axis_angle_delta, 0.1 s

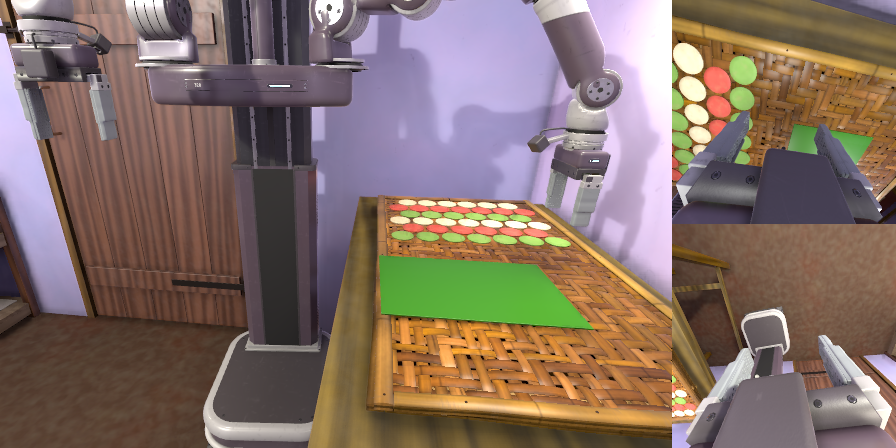R 347 -223 302, 0 0 -100, 0 -100 0, 94. L 246 642 146, 0 1 -100, 100 -7 0, 94. Base. Camera 924 198 377, -93 -1 -37, -2 100 1

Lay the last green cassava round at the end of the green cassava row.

right position: 0.0 0.0 0.0; rotation: 0.85 -0.52 0.05 0.1
left position: 3.0 -2.0 1.3; rotation: -0.88 -0.43 -0.21 0.4
base: 0.0 0.0 0.0
